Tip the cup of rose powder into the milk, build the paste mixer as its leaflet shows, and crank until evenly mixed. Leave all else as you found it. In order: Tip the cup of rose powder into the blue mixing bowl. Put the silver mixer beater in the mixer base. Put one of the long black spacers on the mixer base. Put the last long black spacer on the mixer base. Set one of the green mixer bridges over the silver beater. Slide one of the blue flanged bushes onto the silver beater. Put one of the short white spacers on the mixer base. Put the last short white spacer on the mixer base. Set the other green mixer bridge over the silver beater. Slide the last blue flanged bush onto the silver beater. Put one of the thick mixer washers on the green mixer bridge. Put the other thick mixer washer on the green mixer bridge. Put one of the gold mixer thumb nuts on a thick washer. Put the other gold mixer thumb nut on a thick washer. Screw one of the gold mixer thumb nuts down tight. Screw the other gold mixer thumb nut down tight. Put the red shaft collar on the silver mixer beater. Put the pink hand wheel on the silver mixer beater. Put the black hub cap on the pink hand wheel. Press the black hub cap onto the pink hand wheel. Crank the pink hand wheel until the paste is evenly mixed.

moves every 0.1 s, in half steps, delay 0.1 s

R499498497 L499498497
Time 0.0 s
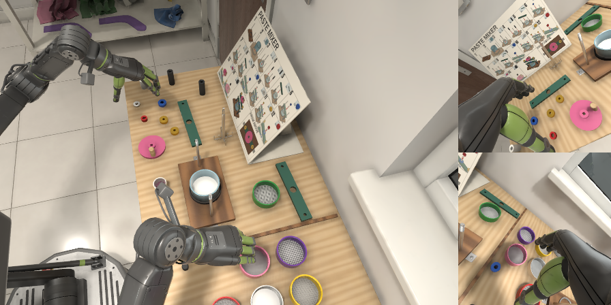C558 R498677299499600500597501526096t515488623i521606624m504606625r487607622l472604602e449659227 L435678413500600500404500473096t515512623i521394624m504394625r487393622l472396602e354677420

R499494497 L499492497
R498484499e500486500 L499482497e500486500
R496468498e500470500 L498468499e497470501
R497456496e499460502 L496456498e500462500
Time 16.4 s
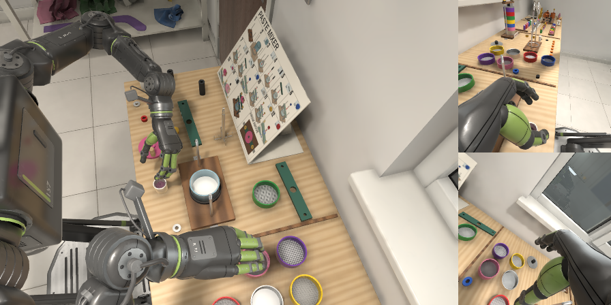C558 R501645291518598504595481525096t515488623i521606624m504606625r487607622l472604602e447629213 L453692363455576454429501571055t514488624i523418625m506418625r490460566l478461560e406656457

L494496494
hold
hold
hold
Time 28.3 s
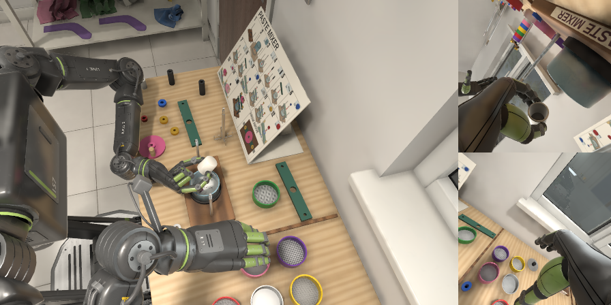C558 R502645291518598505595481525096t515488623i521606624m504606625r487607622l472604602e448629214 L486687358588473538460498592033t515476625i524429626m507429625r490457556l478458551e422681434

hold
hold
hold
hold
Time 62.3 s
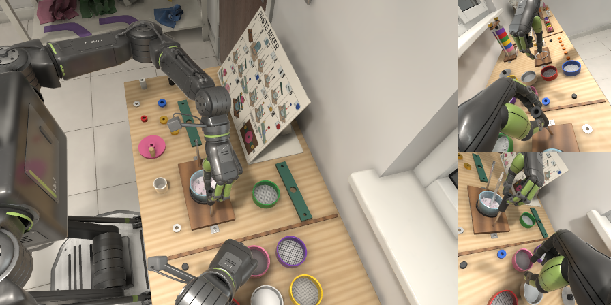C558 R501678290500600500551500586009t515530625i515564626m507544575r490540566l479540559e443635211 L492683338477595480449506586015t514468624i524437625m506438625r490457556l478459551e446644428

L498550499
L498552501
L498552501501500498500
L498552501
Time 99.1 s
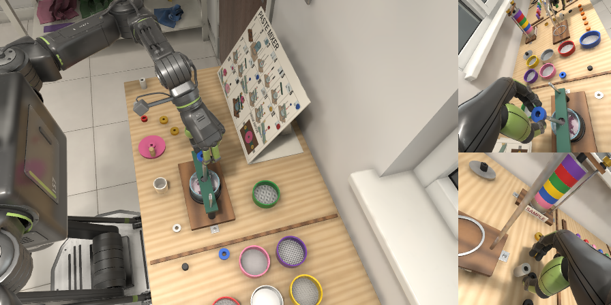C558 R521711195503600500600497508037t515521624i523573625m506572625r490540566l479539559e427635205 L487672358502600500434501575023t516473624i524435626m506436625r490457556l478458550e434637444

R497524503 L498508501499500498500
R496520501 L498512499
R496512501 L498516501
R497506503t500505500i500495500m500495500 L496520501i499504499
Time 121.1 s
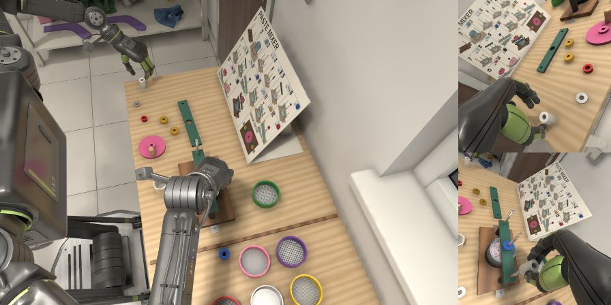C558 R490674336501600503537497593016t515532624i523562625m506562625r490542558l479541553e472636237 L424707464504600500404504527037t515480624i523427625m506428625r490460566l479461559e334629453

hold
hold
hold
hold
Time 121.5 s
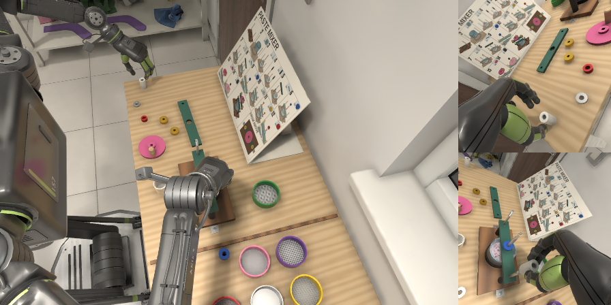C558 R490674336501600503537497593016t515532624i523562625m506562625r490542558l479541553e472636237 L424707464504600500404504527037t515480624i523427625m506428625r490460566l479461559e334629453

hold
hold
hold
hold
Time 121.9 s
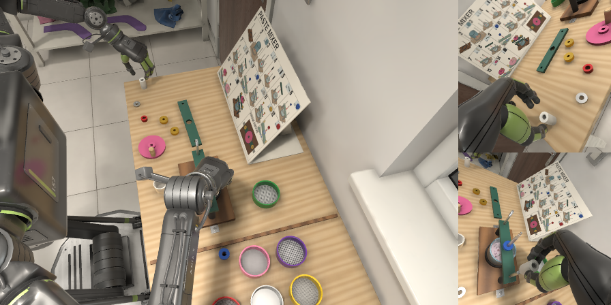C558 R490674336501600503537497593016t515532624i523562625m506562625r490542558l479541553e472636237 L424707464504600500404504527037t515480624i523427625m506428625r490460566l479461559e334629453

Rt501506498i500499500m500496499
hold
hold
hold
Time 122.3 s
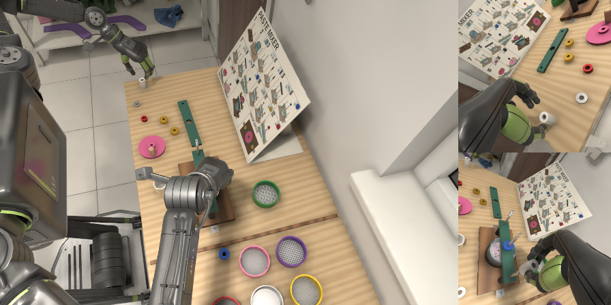C558 R490674336501600503537497593015t515532624i524563625m506562625r490542558l479541553e472636237 L424707464504600500404504527037t515480624i523427625m506428625r490460566l479461559e334629453

hold
hold
hold
Rt500506498i499497499m500496498
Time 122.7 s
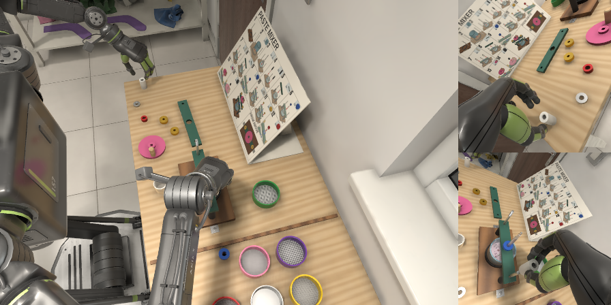C558 R490674336501600503537497593015t515532624i524563625m506562626r490542558l479541553e472636237 L424707464504600500404504527037t515480624i523427625m506428625r490460566l479461559e334629453

hold
Rr499501499l500500499
hold
Rt500507498
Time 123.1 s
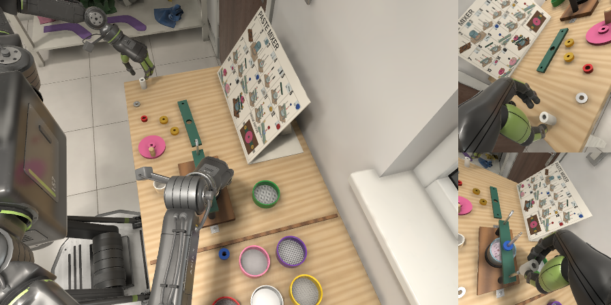C558 R490674336501600503537497593015t515532624i523562625m506562625r490542558l478541552e472636237 L424707464504600500404504527037t515480624i523427625m506428625r490460566l479461559e334629453

hold
Rr500500499
Rm500495498
L502492492t500495500i500504500m500504500
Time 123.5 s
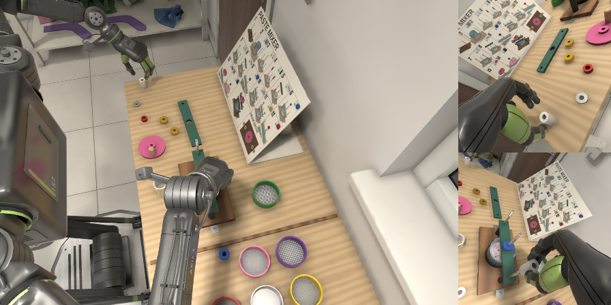C558 R490674336501600503537497593015t515532624i523562625m506562625r490542557l478541552e472636237 L424707464504600500404504527037t515480624i523427625m506428625r490460566l479461559e334629453

Rl500500499 L508484484
Rt500508498 L517470467500496500500i500504500m500504500
Rr500501499 L528454448500494500500t500496500i500504500m500504500e501488498
L536442435500494500500t500499500i500501500m500501500e506492502
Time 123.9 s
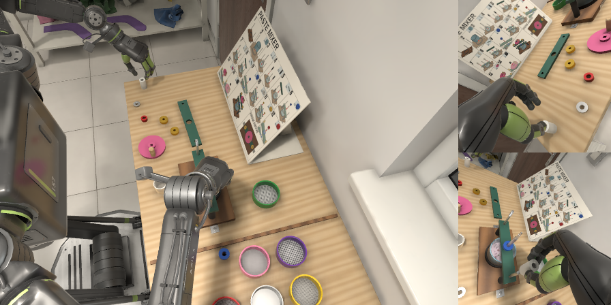C558 R490674336501600503537497593015t515532624i523562625m506562625r490543557l478541551e472636237 L428701457505600500403504524027t515474624i523432625m506433625r490460566l479461559e334627453

L538436427499494502500t500494499i500502500m500502500r500500499l500500499e509494506
L544432427498492499500t500499500i500501500m500501500r500500501l500501500
L548434430498492499500t500495499i500503499m500503499r500500499l500500499
L553436433500492500500t499500500i500501500m500501500r500500501l500500501
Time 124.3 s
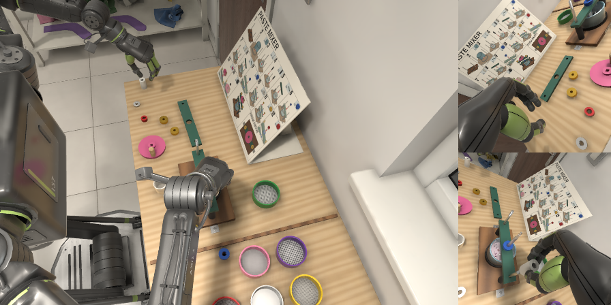C558 R490674336501600503537497593015t515532624i523562625m506562625r490543556l478541551e472636237 L436689444504600500402504520022t515471624i523434625m506434625r490460566l479461559e337626455

L561438435500490500500t500496499i500502500m500502500r500499499l500499499
L566446437498490499500t500501500i500499500m500499500r500500501l500500501
L571452436498492499500t500502501i500500501m500499501
L568460431500492500500
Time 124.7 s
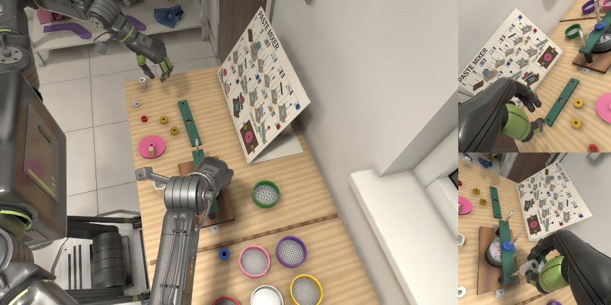C558 R490674336501600503537497593015t515532624i523562625m506562625r490543556l478541551e472636237 L452675428505600501401505512020t515470624i523434625m506435625r490460566l479461560e357632464

L564466424500492500500
L558474414500494500500
L551482408500494500500i500500499e635518499
L544486404500494500500e635508484
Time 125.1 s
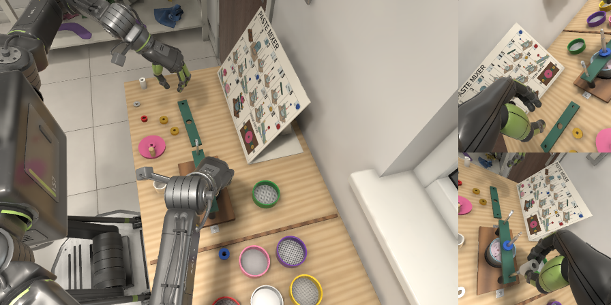C558 R491674336501600503537497593015t515532624i523562625m506562625r490543556l478541551e472636237 L464670413504600501400504508022t515471624i523435626m506435626r490460566l479461560e379636467

L535492400500492500500e631502473
L527496398500492500500e629506460
L521498396501492498500e627502443
L522498394498492499500
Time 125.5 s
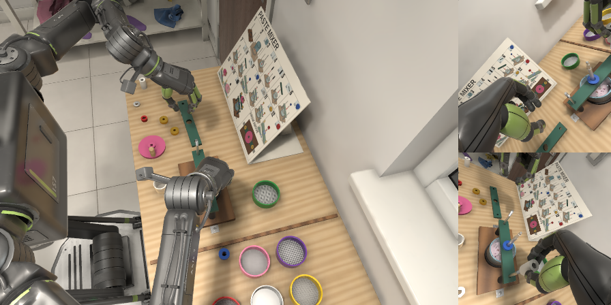C558 R491674336501600503537497593015t515532624i523562625m506562625r490543556l478541551e472636237 L473669388505600501400505501022t515472624i523435625m506435626r490460566l479461560e416638457

L527498398498492499500
L534502402500494500500
L541506407500494500500
L537520423500492500500
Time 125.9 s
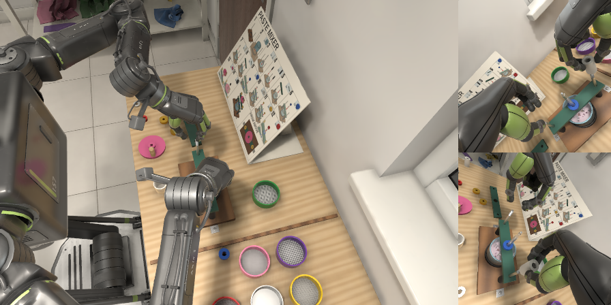C558 R491674336501600503537497593015t515532624i523562625m506562625r490543556l478541551e472636237 L480669368504600500400504496022t515472624i523435625m506435626r490460566l479461560e434638444

L528536443501494498500
L518546465499496498500e521518468
L506552485e505524489
L501542498
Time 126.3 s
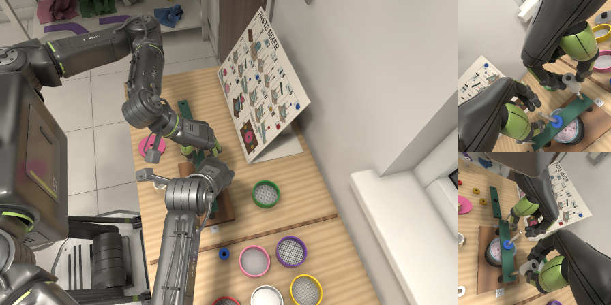C558 R491674335501600503537496593015t515532624i523562625m506562625r490543556l478541551e472636237 L486679357505600501400505492022t515472624i523435625m506435626r490460566l479461560e445642430

L498528501
L498518501t500495500i500504501m500506500
L498514501
L498516501t500495500i500505500m500505500
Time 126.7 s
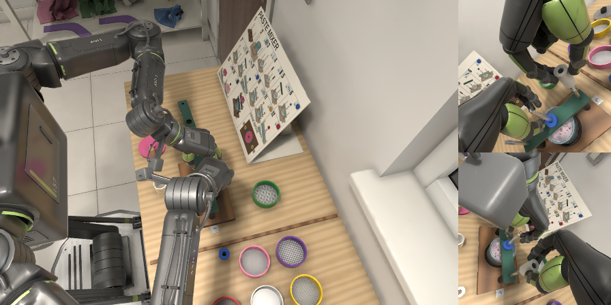C558 R491674336501600503537496593015t515532624i523562625m506562625r490543556l478541551e472636237 L486685357505600500400505492015t515468625i523437626m506439626r490460566l479461560e444645430

L498522501t500497499i500503499m500502499r500500499
L498528501t501493498i500505498m500504498r500499498l500500498
L498530501t500498499i500502499m500502499r500499500l501500500
L498528501500500500500t500496499i500503500m500503499r500500499l500500499
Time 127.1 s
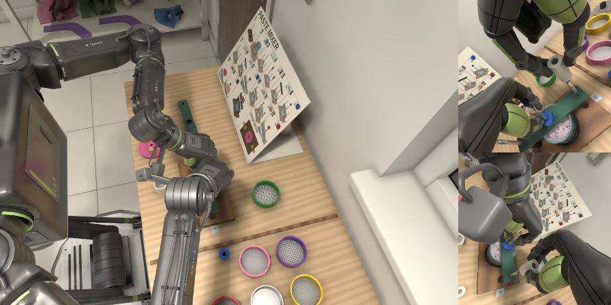C558 R491674335501600503537496593015t515532624i523562625m506562625r490543556l478541551e472636237 L486691357505600500400505492006t516463623i523442624m506443624r490459565l479461559e443649430

Rt501507498 L498528499t500493498i499503500m500504499r500500497l501500497
L498526499t501492498i499504499l501500497
L498520499t501494498r500500497l501499497
L498518501t500496499i500501500r500500497l500500498
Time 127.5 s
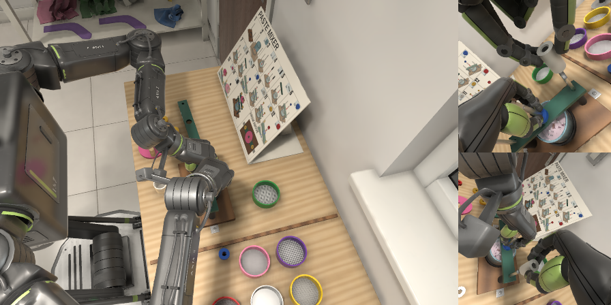C558 R491674336501600503537496593015t515532624i523562625m506562625r490543556l478541551e472636237 L486696357505600500400505492002t516462623i523445624m506444624r490460562l479461556e443652430

L498522501t500497499i501499500m500501500l500500498
L498526501t499498500r500499497l500499498e498506499
L498528501t499499500m500499501r500499499
L498526501t500498500l500499500
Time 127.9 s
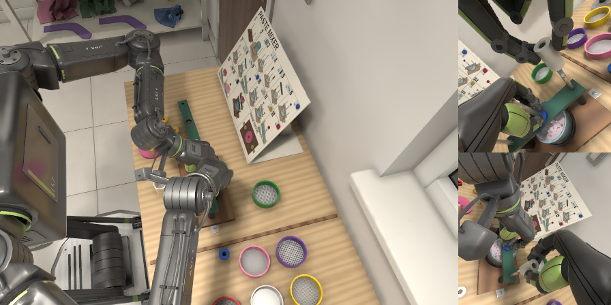C558 R490674336501600503537496593015t515532624i523562625m506562625r490543556l478541551e472636237 L486697357506600500401506492002t516462623i523445624m506445624r490459559l479460553e442652430

Li500499501m500500501
Lt500497500
Lt500497499r499499499
Lt500498500
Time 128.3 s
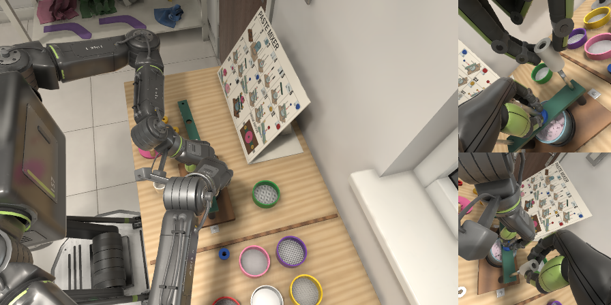C558 R490674336501600503537496593015t515532624i523562625m506562625r490543556l478541551e472636237 L486697357506600500401506492002t516462623i523445624m506445624r490459559l479459554e442652430

Lt500499500i500498501m500499501r499500500
Lt499500500r500501501l500500501
Li500497501r500501502l500501502
L497528503t500501500m501498501r500500502
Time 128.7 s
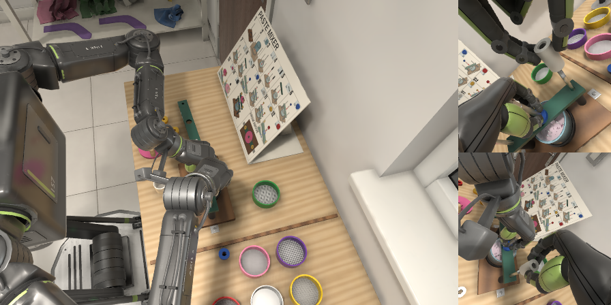C558 R490674336501600503537496593015t515532624i523562625m506562625r490543556l478541551e472636237 L486697357506600500401506492002t515463623i523446624m506445624r490459560l478459554e442652430

Li501497501r500500502
Lt500500501l501500501
Lt500495499i500499500m500501500l501500500
Lt501492498i500501500m500502500r500499498l501499498
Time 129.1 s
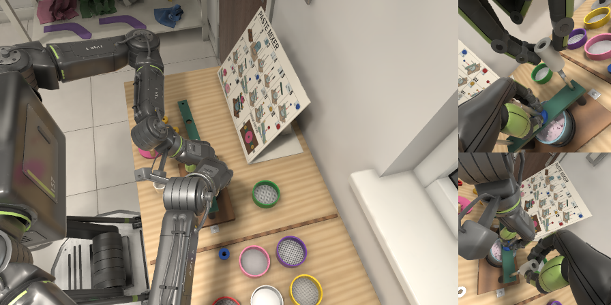C558 R490674335501600503537496593015t515532624i523562625m506562625r490543556l478541551e472636237 L486697357506600500401506492003t515463623i523446624m506445624r490459562l479460556e442653430

Lt500493498i500501500
Lr500499497l500499498
Lt500494499r500499497l500500498
Lt500496499i500499500m500501500l500500498
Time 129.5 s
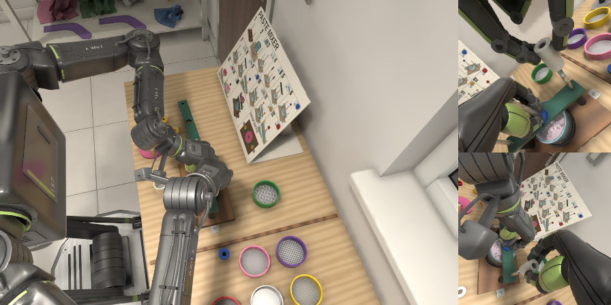C558 R490674335501600503537496593015t515532624i523562625m506562625r490543556l478541551e472636237 L486697357506600500401506492002t515462623i523446624m506445624r490458559l479459554e442653430

hold
Lt500498500i500498501m500500501
Lt500497500i500499501r500501501l500500501
Lt500494499i500501500m500502500
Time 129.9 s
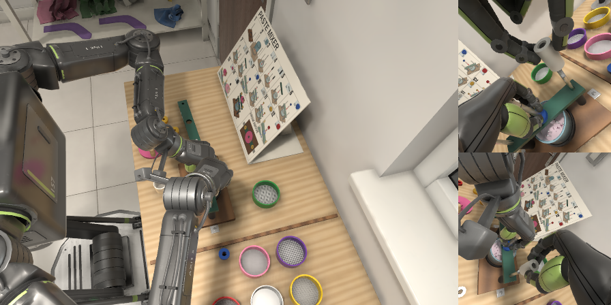C558 R490674335501600503537496593015t515532624i523562625m506562625r490543556l478541551e472636237 L486697357506600500401506492002t515462623i523446624m506445624r490458558l478459552e442652430

Lt500495499i500499500r500500499l500499500
Lt500497499m500501500r500499499
Lt500499500i500498501m500500501l501500500
Lr500500502l501501501
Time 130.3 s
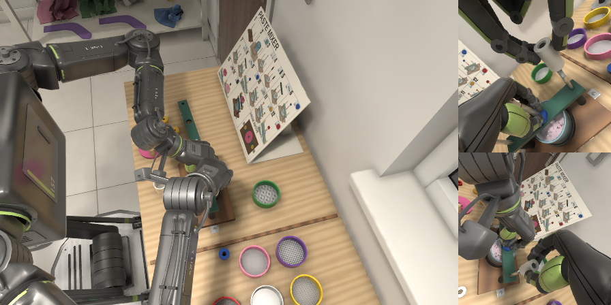C558 R490674335501600503537496593015t515532624i523562625m506562625r490543556l478541551e472636237 L486697357506600500401506492002t515462623i523445624m506445624r490458557l478458552e442652430

Lt500497500i500499501r500501502
Lt500498500
Lt500499500i501498501l500500501
Lr500500501
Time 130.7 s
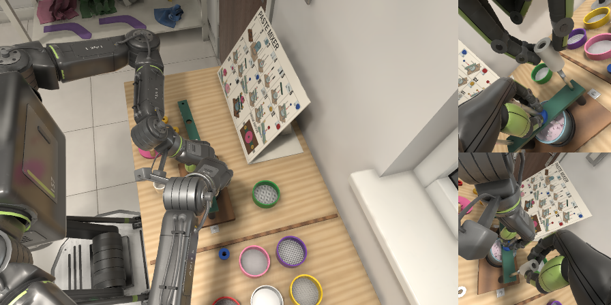C558 R490674335501600503537496593015t515532624i523562625m506562625r490543556l478541551e472636237 L486697357506600500401506492002t515462623i523446624m506445624r490458559l479459554e442652430

Lt500500501i501497501m500499501r500500502l500501502
Lt500501501
Lr500501502l501501502
Lm500499501r500501502
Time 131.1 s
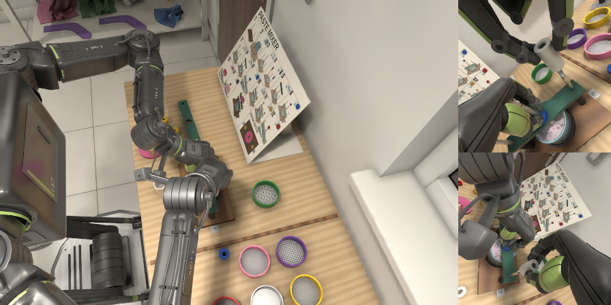C558 R490674335501600503537496593015t515532624i523562625m506562625r490543556l478541551e472636237 L486697357506600500401506492002t515462624i523445624m506445624r490459561l478461556e442652430

hold
Li500497501r500500501l500500501
Lt500502501m501498501r500500501
Ll500500501
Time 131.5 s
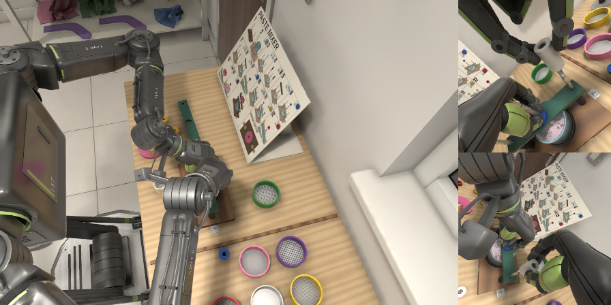C558 R490674335501600503537496593015t515532624i523562625m506562625r490543556l478541551e472636237 L486697357506600500401506492002t515462624i523445624m506445624r490459563l479461557e442652430

hold
Li501497501r500500501
Lm500499501
hold
